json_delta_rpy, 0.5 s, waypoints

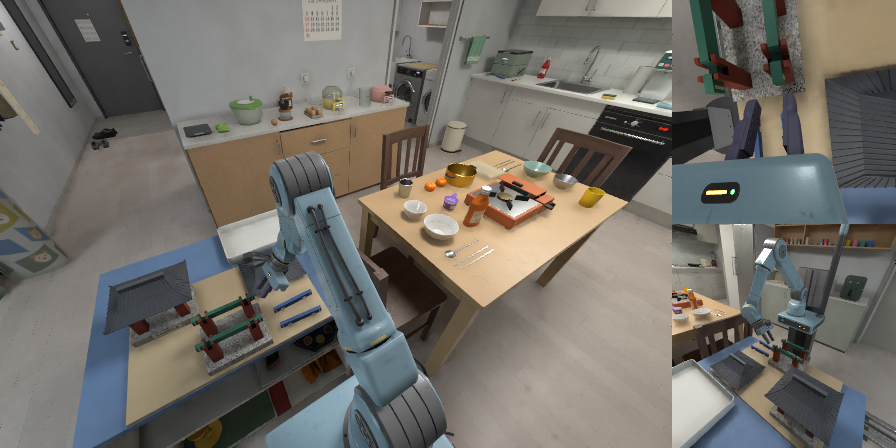R 542 105 147, -2 69 -73, 100 3 0, 27. Base. Camera 13 141 810, 66 -39 -65, -51 -86 0

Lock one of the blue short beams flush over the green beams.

{"arm": {"position": {"x": -8.4, "y": -87.5, "z": -84.9}, "rotation": {"roll": 2.9, "pitch": 0.1, "yaw": 0.5}}, "base": {"forward": 0.0, "left": 0.2, "turn_left": 0.0}}
